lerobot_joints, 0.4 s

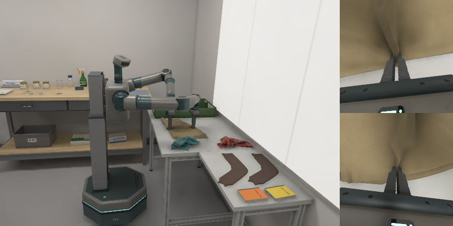R joints 93 20 -98 81 93 -83 -118, 678 -74 798, 0 0 -100, 0 100 0, 5. L joints 108 4 -114 109 101 -63 99, 471 -72 797, 0 0 -100, 0 -100 0, 9. Torso joints 565. Base. Camera 65 -1869 1536, 21 93 -31, 98 -20 4
{"right_j1.pos": 92.7, "right_j2.pos": 19.5, "right_j3.pos": -97.9, "right_j4.pos": 81.3, "right_j5.pos": 93.4, "right_j6.pos": -83.1, "right_j7.pos": -118.4, "right_grip.pos": 4, "left_j1.pos": 108.1, "left_j2.pos": 3.5, "left_j3.pos": -113.6, "left_j4.pos": 108.9, "left_j5.pos": 100.8, "left_j6.pos": -63.4, "left_j7.pos": 99.1, "left_grip.pos": 7, "t1.pos": 565.2, "forward.pos": 0.0, "left.pos": 0.0, "turn_left.pos": 0.0}

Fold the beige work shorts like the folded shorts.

{"right_j1.pos": 93.1, "right_j2.pos": 19.6, "right_j3.pos": -97.6, "right_j4.pos": 81.4, "right_j5.pos": 93.8, "right_j6.pos": -83.5, "right_j7.pos": -118.5, "right_grip.pos": 5, "left_j1.pos": 108.5, "left_j2.pos": 3.7, "left_j3.pos": -113.3, "left_j4.pos": 109.1, "left_j5.pos": 101.3, "left_j6.pos": -63.7, "left_j7.pos": 98.9, "left_grip.pos": 3, "t1.pos": 565.0, "forward.pos": 0.1, "left.pos": 0.0, "turn_left.pos": 0.0}
